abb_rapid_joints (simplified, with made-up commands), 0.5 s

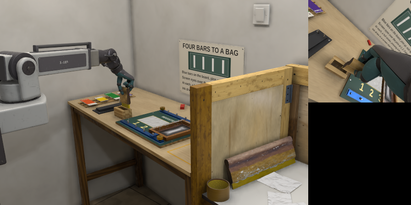R joints -19 85 43 -12 -57 23, 631 184 150, -11 -1 -99, 99 0 -11, 10, tips 14 32 122, 24 57 122, 6 58 123, -8 28 65, -17 31 57. Torso joints 704. Base. Camera -258 -1422 645, 53 79 -29, 82 -57 -4
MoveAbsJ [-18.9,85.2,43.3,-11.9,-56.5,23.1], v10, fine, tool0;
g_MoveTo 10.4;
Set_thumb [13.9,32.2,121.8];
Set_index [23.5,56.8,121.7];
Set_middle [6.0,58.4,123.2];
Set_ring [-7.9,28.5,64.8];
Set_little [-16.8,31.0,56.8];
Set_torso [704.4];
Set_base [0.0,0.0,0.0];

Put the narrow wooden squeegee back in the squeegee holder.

MoveAbsJ [-22.5,85.1,54.7,-13.7,-56.7,27.3], v100, fine, tool0;
g_MoveTo 0.0;
Set_thumb [16.6,48.9,115.9];
Set_index [22.0,49.3,119.7];
Set_middle [5.8,49.2,119.3];
Set_ring [-8.1,28.5,63.2];
Set_little [-16.1,30.2,58.5];
Set_base [-0.1,-0.1,0.0];
